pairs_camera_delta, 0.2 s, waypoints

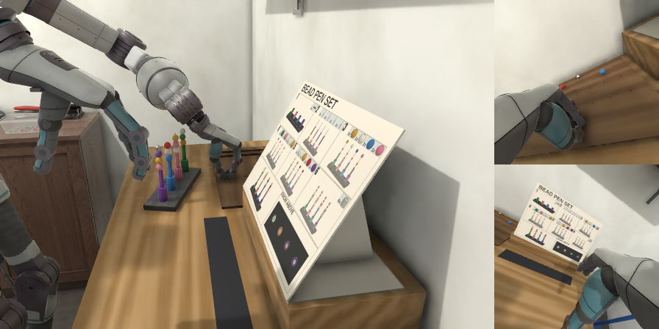R -224 -2 536, 0 93 36, 100 0 -1, 119, tips 21 -14 152, 30 130 154, 6 130 155. L -65 26 1169, 0 93 37, -90 17 -41, 1, tips 22 -45 152, 34 -67 154, 9 -68 154. Base. Camera 482, -1 -93 -37

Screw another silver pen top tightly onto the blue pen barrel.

R: position x=+0 y=+0 z=+0 thumb thumb_x=+0 thumb_y=+0 thumb_z=+0 index index_x=+0 index_y=+0 index_z=+0 | L: position x=-8 y=-33 z=-18 grip=-1 thumb thumb_x=+1 thumb_y=-7 thumb_z=-2 index index_x=-1 index_y=+4 index_z=-1 middle middle_x=+0 middle_y=+3 middle_z=-1 | base forward=+0 left=+0 turn_left=+0.0
